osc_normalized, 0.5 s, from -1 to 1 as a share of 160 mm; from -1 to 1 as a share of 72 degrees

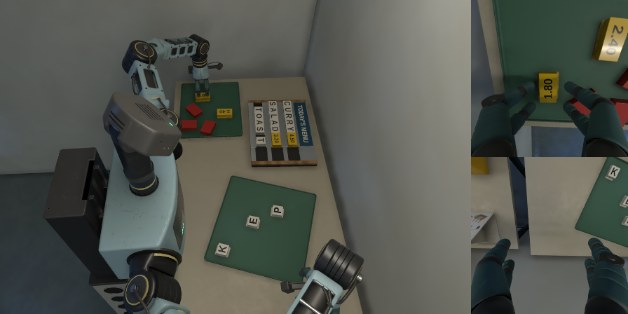R 427 -261 302, 0 0 -100, 0 100 0, 112, tips 19 -66 131, 19 66 131, -19 66 131, -19 -66 131. L 184 714 61, 1 -1 -100, 2 -100 1, 43, tips 19 29 131, 19 -29 131, -19 -30 131, -19 30 131. Base. Camera 225 -491 1162, 5 60 -80, 100 -8 0

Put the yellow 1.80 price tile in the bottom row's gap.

[0.000, 0.000, 0.000, 0.000, 0.000, 0.000, -1.00, 0.000, 0.000, 0.000, 0.000, 0.000, 0.000, 0.000, 0.000, 0.000, 0.000, 0.000, 0.000, -0.006, 0.002, -0.066, 0.000, 0.000, 0.000, 0.23, 0.000, 0.000, 0.000, 0.000, 0.000, 0.000, 0.000, 0.000, 0.000, 0.000, 0.000, 0.000, 0.000, 0.000, 0.000]
